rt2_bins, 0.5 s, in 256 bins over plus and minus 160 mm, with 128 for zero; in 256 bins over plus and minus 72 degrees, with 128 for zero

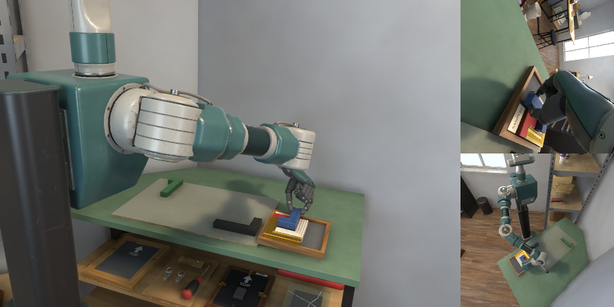R 580 -212 904, -50 -8 -86, 22 -97 -4, 9, tips 15 30 124, 15 65 125, 6 45 63, -10 42 56, -22 41 51. Base. Camera -389 -577 1428, 80 50 -33, 54 -84 3

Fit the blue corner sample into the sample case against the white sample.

0 128 128 116 128 128 128 255 128 128 128 128 128 128 128 128 128 128 128 128 128 128 128 128 128 128
